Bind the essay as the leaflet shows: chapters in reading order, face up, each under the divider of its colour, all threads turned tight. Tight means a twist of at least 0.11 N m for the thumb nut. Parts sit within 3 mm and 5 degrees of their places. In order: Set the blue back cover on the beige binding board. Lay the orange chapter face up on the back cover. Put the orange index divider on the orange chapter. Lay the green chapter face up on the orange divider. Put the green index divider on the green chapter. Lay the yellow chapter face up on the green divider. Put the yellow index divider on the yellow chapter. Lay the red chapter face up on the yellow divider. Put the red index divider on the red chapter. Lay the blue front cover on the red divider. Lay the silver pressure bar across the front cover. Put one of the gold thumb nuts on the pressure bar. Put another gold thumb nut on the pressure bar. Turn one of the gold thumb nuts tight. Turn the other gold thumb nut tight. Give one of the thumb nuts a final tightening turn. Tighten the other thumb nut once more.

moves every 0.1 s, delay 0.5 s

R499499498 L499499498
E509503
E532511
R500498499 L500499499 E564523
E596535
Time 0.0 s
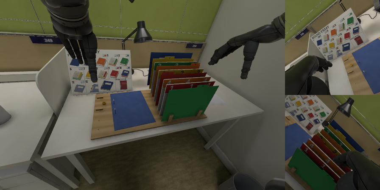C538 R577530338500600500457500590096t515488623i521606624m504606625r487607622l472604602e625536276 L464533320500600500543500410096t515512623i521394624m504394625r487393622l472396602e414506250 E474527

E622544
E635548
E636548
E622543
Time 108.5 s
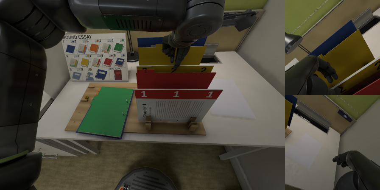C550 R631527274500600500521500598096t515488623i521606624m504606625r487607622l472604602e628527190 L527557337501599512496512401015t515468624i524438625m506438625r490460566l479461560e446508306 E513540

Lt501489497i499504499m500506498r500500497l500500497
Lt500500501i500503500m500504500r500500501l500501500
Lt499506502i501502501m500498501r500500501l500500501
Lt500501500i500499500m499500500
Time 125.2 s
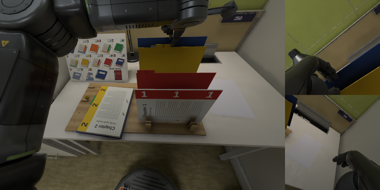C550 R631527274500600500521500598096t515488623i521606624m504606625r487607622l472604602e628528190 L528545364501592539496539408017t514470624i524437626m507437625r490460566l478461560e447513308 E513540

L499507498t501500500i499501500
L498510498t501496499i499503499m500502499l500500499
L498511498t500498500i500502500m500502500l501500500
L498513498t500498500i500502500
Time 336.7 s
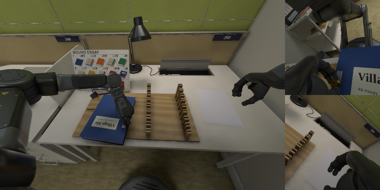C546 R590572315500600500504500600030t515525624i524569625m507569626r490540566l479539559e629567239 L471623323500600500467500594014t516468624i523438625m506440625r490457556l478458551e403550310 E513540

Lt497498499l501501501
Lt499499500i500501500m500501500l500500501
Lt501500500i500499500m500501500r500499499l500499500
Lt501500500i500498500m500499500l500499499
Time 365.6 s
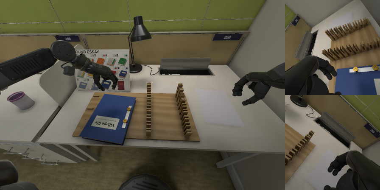C546 R590572315500600500504500600030t515525624i524569625m507569626r490540566l479539559e630567240 L452585347500600500406500466035t515478625i524428626m507428626r490460566l479460559e377543284 E513540

done
